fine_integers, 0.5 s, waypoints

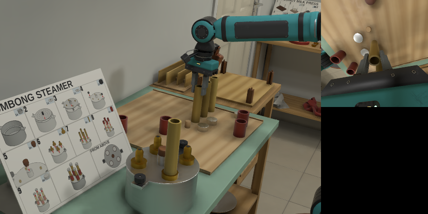R 594 50 952, 1 0 -100, 99 -12 1, 30. Camera -23 1442 1514, 45 -81 -39, -86 -51 7
59431,5049,95199,23459,20827,89,3049

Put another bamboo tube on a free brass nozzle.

59393,5314,98110,23473,20840,-6,23
